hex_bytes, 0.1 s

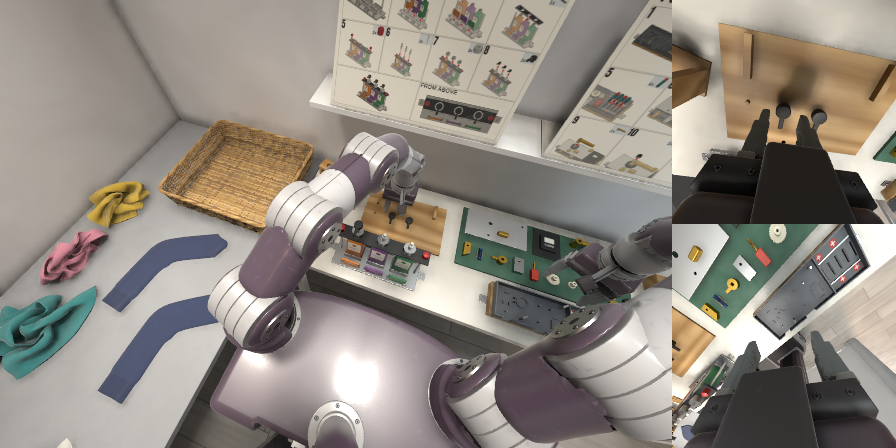R 523 603 193, -1 100 1, 59 1 -80, 74. L 194 758 503, 0 100 0, 94 0 -34, 40. Base. Camera 819, 0 86 51, 100 0 0

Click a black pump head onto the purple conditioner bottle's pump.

8008008008008008003728007FA85980680C7F293A800800800
